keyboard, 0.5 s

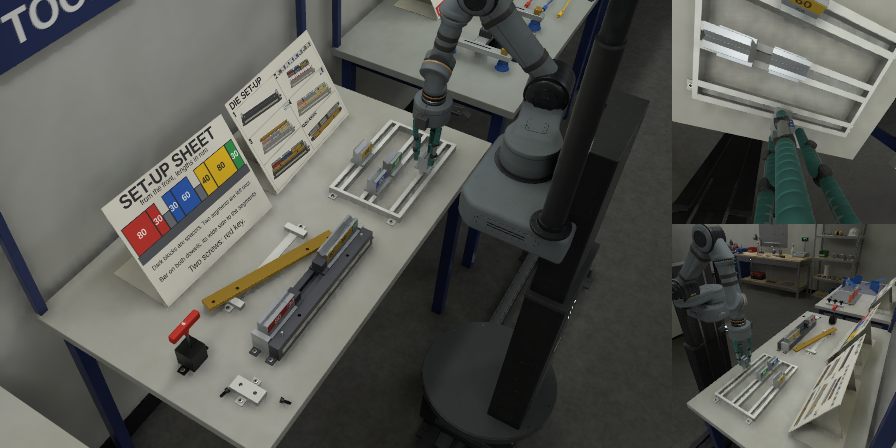R 258 1342 1512, 0 100 0, -48 0 88, 35. Base. Camera 2295, 0 73 68, 100 0 0

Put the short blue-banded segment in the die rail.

> a80 r58 s34 x10
